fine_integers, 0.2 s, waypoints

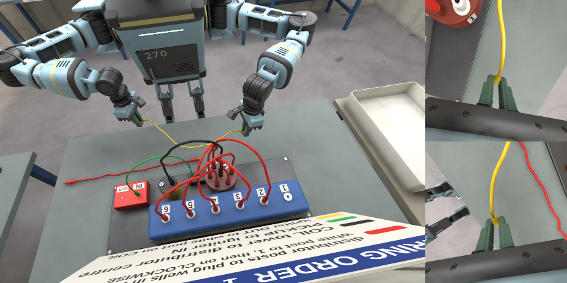R 386 -151 136, 4 11 -99, 95 -31 0, 11. L 510 261 131, 5 -10 -99, -99 -13 -4, 11. Base. Camera 934 92 765, -54 5 -84, 16 99 -4
38640,-15078,13551,-24860,-18016,-1556,1089,50969,26080,13136,23225,-20450,1650,1091,0,0,0

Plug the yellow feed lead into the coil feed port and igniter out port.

39955,-15631,14474,-23534,-17193,-4120,0,51038,22630,14069,23787,-17180,4124,0,-26,63,-8
